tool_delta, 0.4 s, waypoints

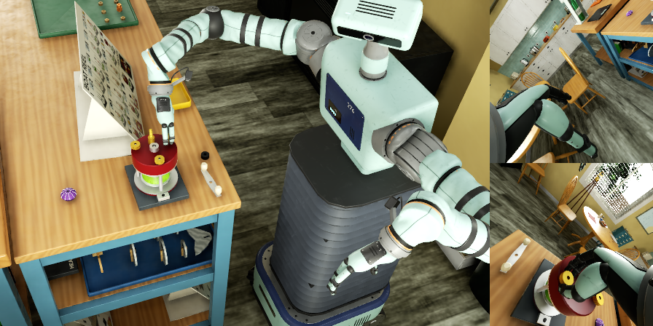R -126 1034 1057, 0 100 1, 15 1 -99, 21, tips 13 24 103, 20 58 105, 5 58 105. L 288 939 583, 0 100 0, 91 0 40, 81, tips 13 10 103, 18 -89 104, 3 -90 105. Base. Camera 1188, 6 73 68, 100 -8 0

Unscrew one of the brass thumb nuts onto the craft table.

R502501500499500589486t501513496i499492498m500494498 L499500500 B500500500
